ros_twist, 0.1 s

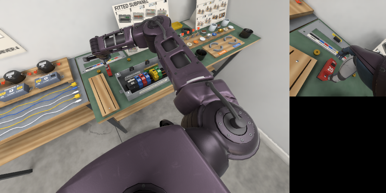R 636 -55 933, 0 0 -100, 99 -15 0, 59, tips 12 4 104, 20 75 105, 6 75 105, -8 34 55, -18 33 50. Base. Camera 107 -34 1379, 41 -23 -88, -50 -87 0

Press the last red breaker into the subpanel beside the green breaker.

twist: {linear: {x: 0.004, y: 0.004, z: -0.072}, angular: {x: 0.00, y: 0.00, z: 0.00}}
gripper: {position: 0.058}
thumb: {thumb_x: 0.000, thumb_y: 0.000, thumb_z: 0.000}
index: {index_x: 0.000, index_y: 0.000, index_z: 0.000}
middle: {middle_x: 0.000, middle_y: 0.000, middle_z: 0.000}
ring: {ring_x: 0.000, ring_y: 0.000, ring_z: 0.000}
little: {little_x: 0.000, little_y: 0.000, little_z: 0.000}
cmd_vel: {linear: {x: 0.000, y: 0.000}, angular: {z: 0.00}}
